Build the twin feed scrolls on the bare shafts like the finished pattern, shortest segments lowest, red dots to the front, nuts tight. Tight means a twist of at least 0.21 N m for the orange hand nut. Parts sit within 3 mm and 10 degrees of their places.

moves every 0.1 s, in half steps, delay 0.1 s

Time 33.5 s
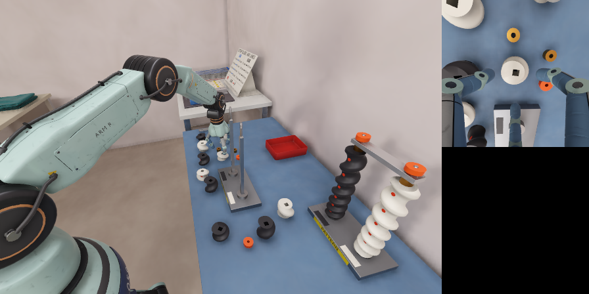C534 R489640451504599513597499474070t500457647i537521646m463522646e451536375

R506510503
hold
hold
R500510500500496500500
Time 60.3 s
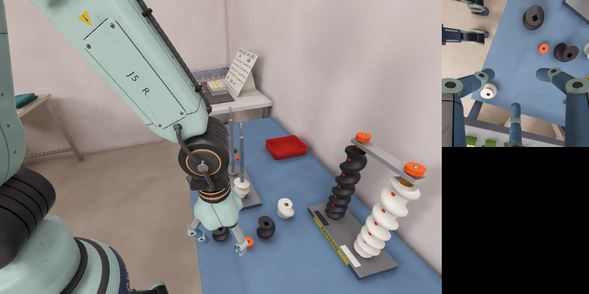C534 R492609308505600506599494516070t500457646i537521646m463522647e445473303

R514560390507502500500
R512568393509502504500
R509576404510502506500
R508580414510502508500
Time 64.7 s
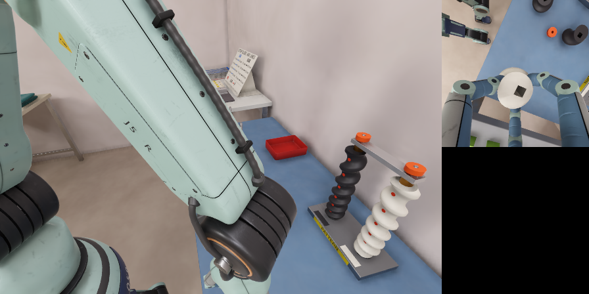C534 R499601294497598522598499519035t500477645i524513645m477513645e445472298

R512420583
R514422587504500500500
R515426589
R515430589504498500500
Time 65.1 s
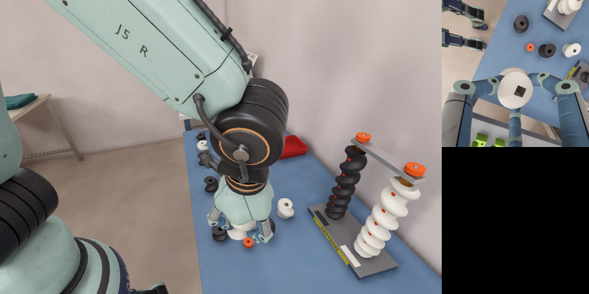C534 R502584313497597523598498520035t500477645i524513645m477513645e433468303

R514432591
R516432595
R517436597
R516440599504500500500
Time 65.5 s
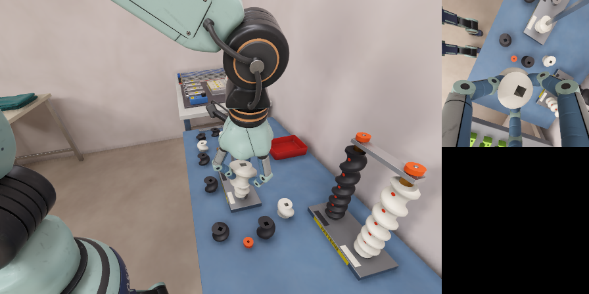C534 R505569333497597523598498520035t500477645i524513645m477513645e430468305

R516446602
R518452606504498500500
R518462606
R516482599503500498500
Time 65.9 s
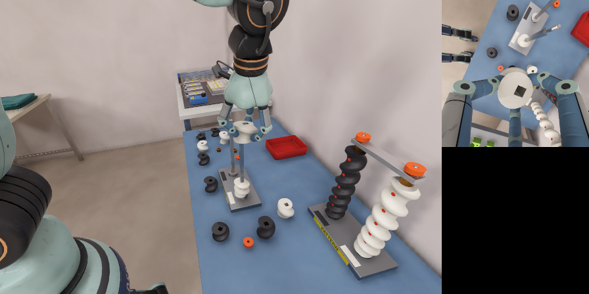C534 R508557356497597525598498521035t500477645i524513645m477513645e434469310

R513502590503500498500
R512516567
R507522544504498500500
R504516519
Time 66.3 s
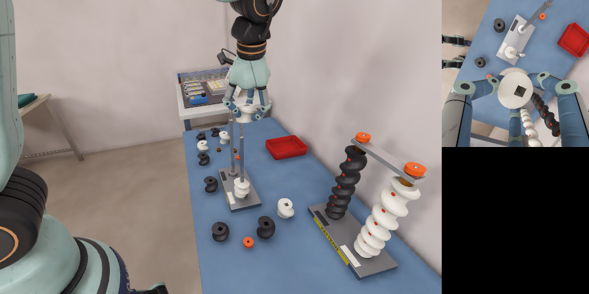C534 R511558373497597526598497521035t500477645i524513645m477513645e440473315

R500506504502500499500
hold
hold
R498504508504500500500
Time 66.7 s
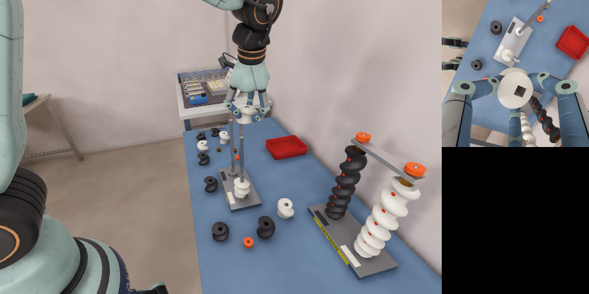C534 R511560375498596527598496522035t500477645i524513645m477513645e440473316

R492508518511502498500
R486510527515504498500i487495495m511496496
R483514531518504499500
R487518526513502499500
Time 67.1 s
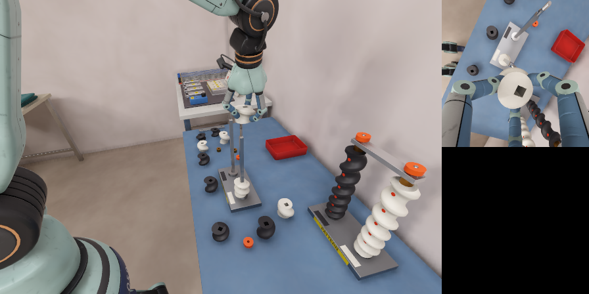C534 R509561379499594535598494519035t500477645i523513645m477513645e439472315

R492518518509502499500
R496522509
R498526504503500501500
R498534501
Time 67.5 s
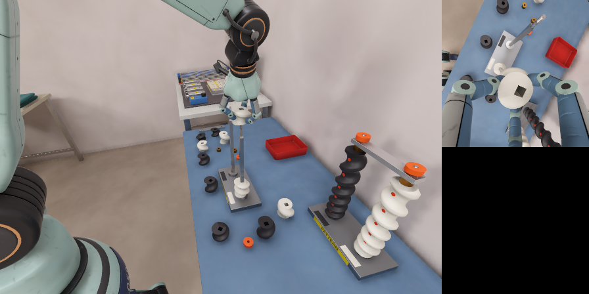C534 R508566383500592540598492518035t500477645i523513645m477513645e440473316

R500542500
R500546500
R502544499
R502538499
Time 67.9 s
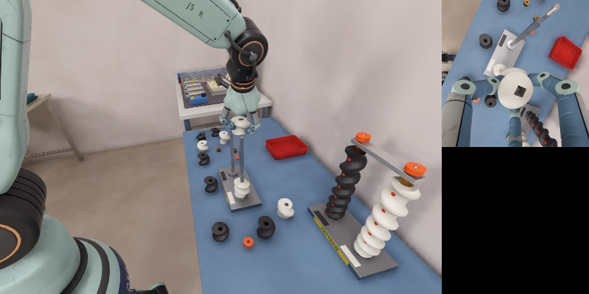C534 R508575383500592540598493518035t500477645i523513645m477513645e443475318

R500536500
R503528501
R505522501t500504498i490496496m508497497
R508518502t500502499i497499499m503499499
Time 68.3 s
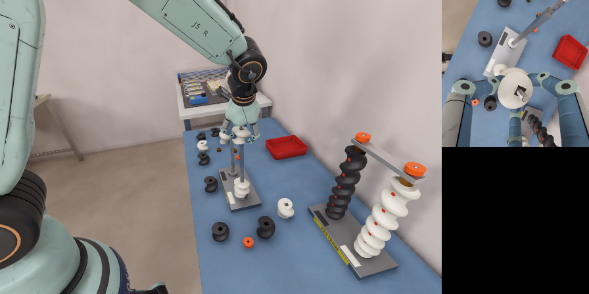C534 R508582383500592540598493518035t500477645i523513645m477513645e446477320

R511514503t500499500i501501500m499501500
R513514502t500498500i503503500m497503500
R513514502499500498500t500497499i504504500m495504500
R511512503497500495500t500490500i509506501m491506501
